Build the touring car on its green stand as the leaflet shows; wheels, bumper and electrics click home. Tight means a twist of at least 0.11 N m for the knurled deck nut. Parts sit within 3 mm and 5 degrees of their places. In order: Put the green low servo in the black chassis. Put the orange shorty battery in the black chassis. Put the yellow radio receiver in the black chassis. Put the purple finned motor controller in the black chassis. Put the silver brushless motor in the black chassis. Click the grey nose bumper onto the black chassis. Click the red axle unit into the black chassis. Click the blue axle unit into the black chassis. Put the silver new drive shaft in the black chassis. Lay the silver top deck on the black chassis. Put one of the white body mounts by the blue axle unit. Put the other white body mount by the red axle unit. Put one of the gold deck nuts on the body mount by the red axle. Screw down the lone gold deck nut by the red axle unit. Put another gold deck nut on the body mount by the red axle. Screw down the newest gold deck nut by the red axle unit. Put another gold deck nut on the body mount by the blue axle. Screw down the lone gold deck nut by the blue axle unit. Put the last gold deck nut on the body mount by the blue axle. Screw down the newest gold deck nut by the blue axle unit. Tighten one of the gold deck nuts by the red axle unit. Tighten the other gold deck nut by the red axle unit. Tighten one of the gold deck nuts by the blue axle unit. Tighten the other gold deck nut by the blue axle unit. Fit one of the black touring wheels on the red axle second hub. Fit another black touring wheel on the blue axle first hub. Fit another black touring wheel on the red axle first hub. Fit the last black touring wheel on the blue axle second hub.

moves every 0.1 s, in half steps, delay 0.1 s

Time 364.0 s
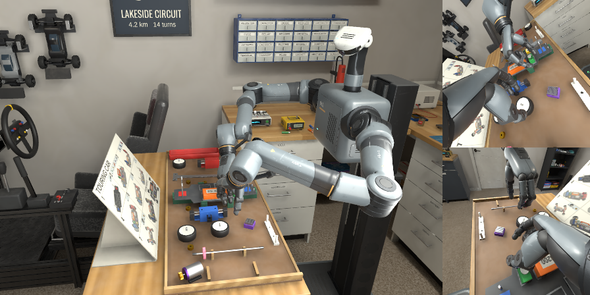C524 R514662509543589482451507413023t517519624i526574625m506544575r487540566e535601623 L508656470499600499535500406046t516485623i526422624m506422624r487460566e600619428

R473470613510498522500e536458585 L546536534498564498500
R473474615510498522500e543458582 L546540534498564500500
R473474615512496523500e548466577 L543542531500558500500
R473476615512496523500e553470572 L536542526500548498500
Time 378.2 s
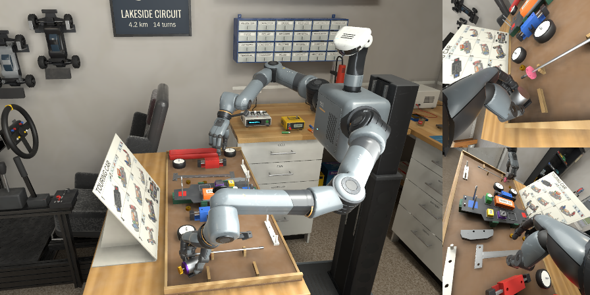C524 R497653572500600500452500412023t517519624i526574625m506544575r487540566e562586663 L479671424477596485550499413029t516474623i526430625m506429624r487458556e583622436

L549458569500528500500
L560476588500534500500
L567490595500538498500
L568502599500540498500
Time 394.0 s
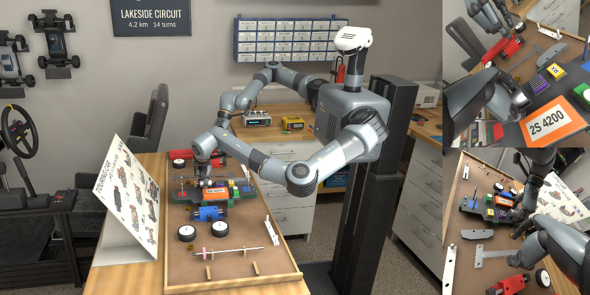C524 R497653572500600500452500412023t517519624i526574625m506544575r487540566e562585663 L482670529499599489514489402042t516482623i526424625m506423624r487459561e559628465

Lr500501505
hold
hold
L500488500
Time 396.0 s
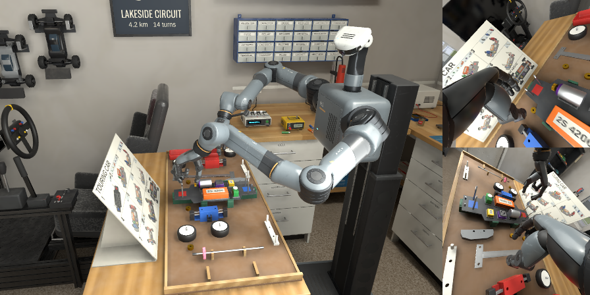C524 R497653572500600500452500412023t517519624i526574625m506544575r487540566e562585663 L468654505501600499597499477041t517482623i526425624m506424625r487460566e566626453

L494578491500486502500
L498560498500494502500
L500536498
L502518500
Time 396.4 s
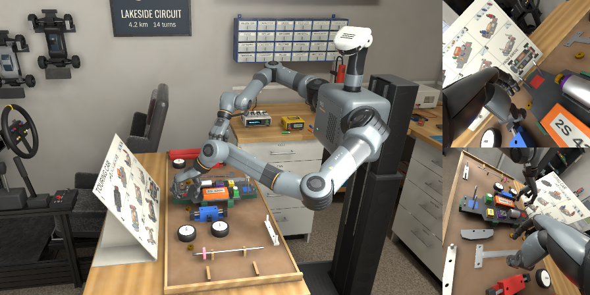C524 R497653572500600500452500412023t517519624i526574625m506544575r487540566e562585663 L467668504499600499599501488041t517482623i526425624m506424625r487460566e568632455

hold
L500500500
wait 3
Li500498501m500501499
Lt500507502i501491502m500510495
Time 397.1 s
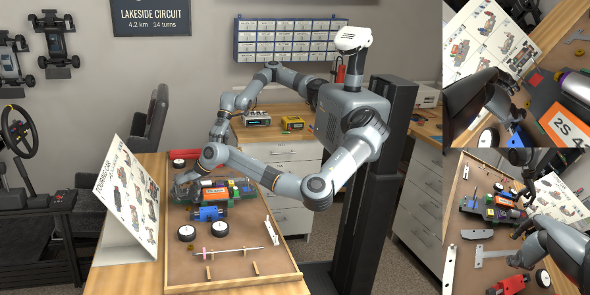C524 R497653572500600500452500412023t517519624i526574625m506544575r487540566e562585663 L467669504499600499599501488041t517482623i526424624m506424625r487460566e569633455

Lt500518502i502481502m500522480
Lt500526499i502475499m500529462
Lt500523497i502480497m500521457
Li501489497m500510474
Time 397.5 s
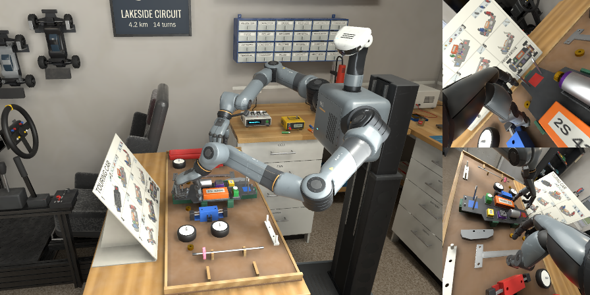C524 R497653572500600500452500412023t517519624i526574625m506544575r487540566e562585663 L467669504499600499599501488059t517502624i528402626m506452597r487460566e569633455

Lm500503490
Lm500500495
hold
hold
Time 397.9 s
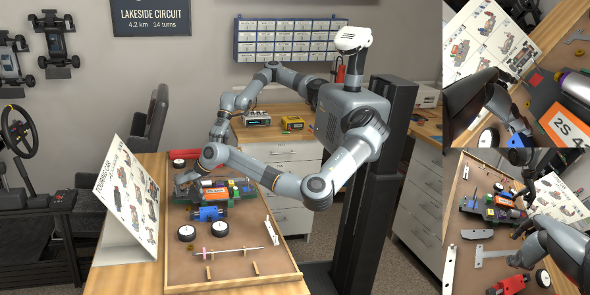C524 R497653572500600500452500412023t517519624i526574625m506544575r487540566e562585663 L467669504499600499599501487068t516512622i529398625m506456577r487460566e569633455

L500502500t501497501i500503500
Lt500491501i499508500
L500504500t500490502i499510500
Lt500489501i499508499
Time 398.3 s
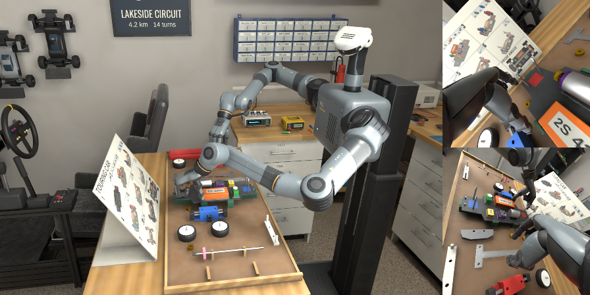C524 R497653572500600500452500412023t517519624i526574625m506544575r487540566e562585663 L467670504499600499599501487060t517507623i528405626m506456575r487460566e569633455

L502504500t500488500i499507499
Lt500490500i499510500
L500504500t500490500i499511500
Lt500490500i499511500
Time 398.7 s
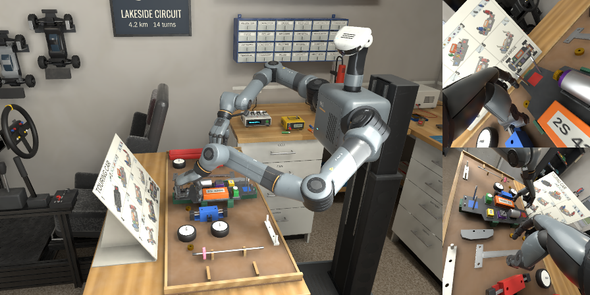C524 R497653572500600500452500412023t517519624i526574625m506544575r487540566e562585663 L467670504499600499599501487041t517494624i527416625m506456575r487460566e569634455

L500504500t500490500i499511500
L500504500t500492500i500505500
L500504500t500493500i499506500
Lt500503500i500503500
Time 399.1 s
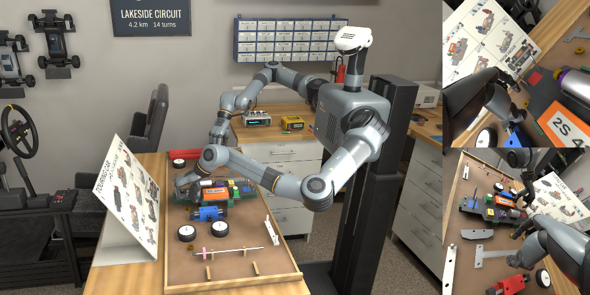C524 R497653572500600500452500412023t517519624i526574625m506544575r487540566e562585663 L467671504499600499599501487025t517483624i526427625m506456575r487460566e569634455

L502504500t500499499i499508498m500500499r500500499
Lt500499500i500501500m500500501r500500501
L500504500t500494500
Lt500499500i500498501m500500501r500500501
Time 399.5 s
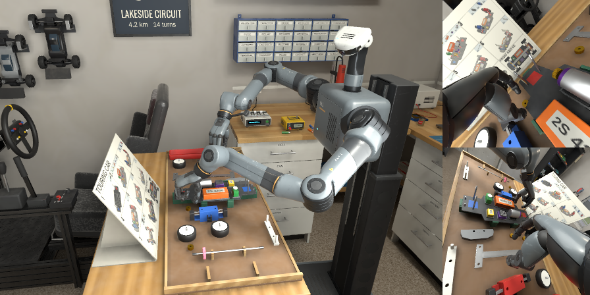C524 R497653572500600500452500412023t517519624i526574625m506544575r487540566e562585663 L467672504499600499599501487021t517482624i525432625m506456575r487460566e569634455

L500504500t500495499i500504499m500500499r500500499
Lt500498500i500499500m500500499r500500499
L500504500i500499500
hold
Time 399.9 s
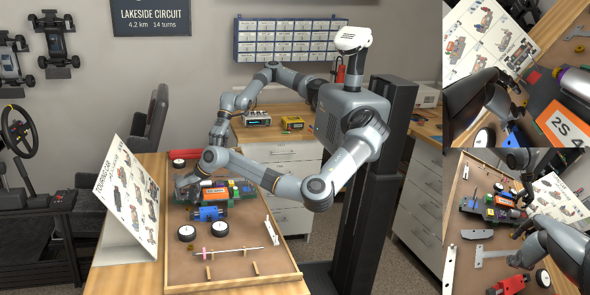C524 R497653572500600500452500412023t517519624i526574625m506544575r487540566e562585663 L467673504499600499599501487017t517478623i525432625m506456574r487460566e569635456

L500504500i500499500r500500501
L500506500
L502518500
L500530500
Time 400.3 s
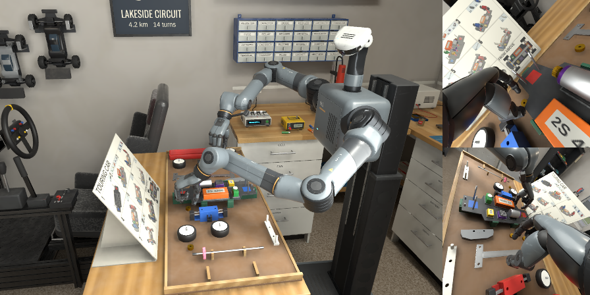C524 R497653572500600500452500412023t517519624i526574625m506544575r487540566e562585663 L467674504499600499599501487018t517478624i526430625m506456574r487460567e569635456

L500532500
L500526500
L500516500
hold
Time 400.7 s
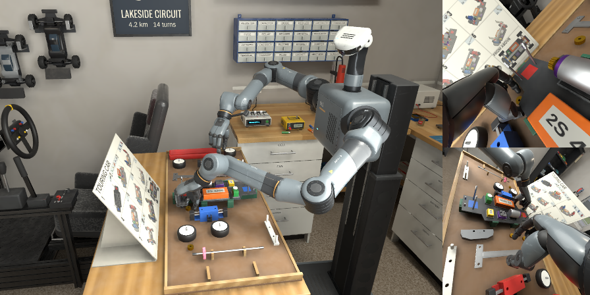C524 R497653572500600500452500412023t517519624i526574625m506544575r487540566e562585663 L467680504499600499599501487018t517478624i526430625m506456574r487460567e570637457

L502500500
Lt500496500i500503500
Lt500491500i499508500
Lt501498500i500502500
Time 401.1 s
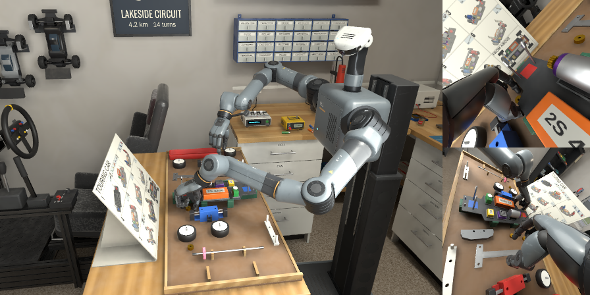C524 R497653572500600500452500412023t517519624i526574625m506544575r487540566e562585663 L467680504499600499599501487016t516476624i525431625m506456574r487460567e571637457

Lt501493499i500505499m500500499r500500498
Lt501489497i499509497m500500497r500500497
Lt501487497i499511497
Lm500500497r500500497
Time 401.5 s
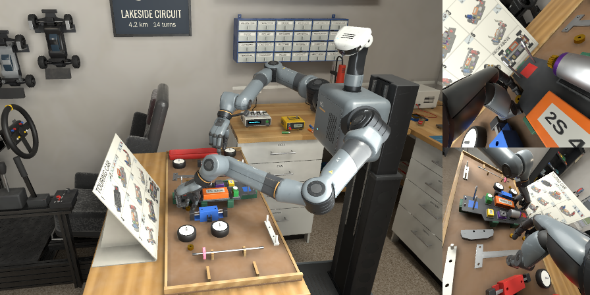C524 R497653572500600500452500412023t517519624i526574625m506544575r487540566e562585663 L467680504499600499599501487005t516469623i525439624m506456573r487460565e571637457

Lt502496499i500503499m500500497r500500497
Lt502499500i500501500m500500497r500500497
Lm500500497r500500497
Lt502498500m500500497r500499498
